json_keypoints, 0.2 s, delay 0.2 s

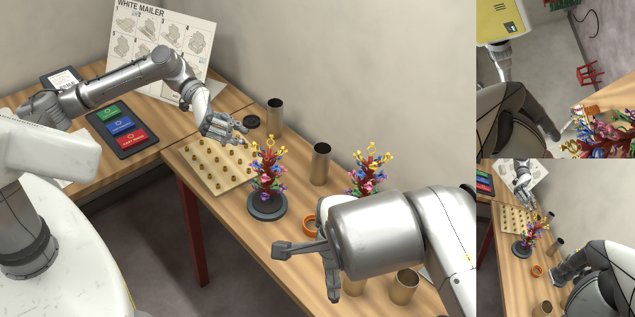R 387 -196 389, 0 0 -100, 71 70 0, 104, tips 9 -10 133, 25 112 135, 7 113 135, -11 113 131. L 569 227 231, 56 -74 -37, 77 63 -9, 13, tips 15 -30 135, 16 -71 136, 7 -47 76, -11 -43 71. Base. Camera 69 -405 960, 43 56 -71, 77 -64 -3
{"right": {"points": [387.2, -195.6, 508.9, 343.0, -239.2, 389.0, 431.4, -152.6, 388.8], "thumb": [8.8, -10.0, 133.1], "index": [24.9, 112.3, 134.9], "middle": [6.5, 112.7, 135.3], "ring": [-11.4, 113.1, 131.3]}, "left": {"points": [501.1, 316.2, 275.2, 581.3, 237.7, 229.9, 556.1, 217.1, 232.7], "thumb": [15.2, -30.1, 134.5], "index": [16.1, -70.9, 135.9], "middle": [6.9, -47.0, 76.3], "ring": [-11.0, -43.1, 71.1]}, "base": [0.0, 0.0, 0.000]}

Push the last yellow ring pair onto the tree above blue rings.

{"right": {"points": [387.5, -195.8, 508.8, 343.4, -239.5, 389.0, 431.7, -152.9, 388.7], "thumb": [8.8, -9.9, 133.1], "index": [24.9, 112.2, 134.9], "ring": [-11.4, 113.0, 131.4]}, "left": {"points": [524.9, 355.4, 259.1, 615.4, 316.9, 188.3, 598.2, 288.7, 189.4], "thumb": [15.6, -29.9, 134.6], "index": [15.9, -70.4, 135.8], "middle": [6.9, -47.0, 78.9], "ring": [-11.0, -43.1, 71.2]}}
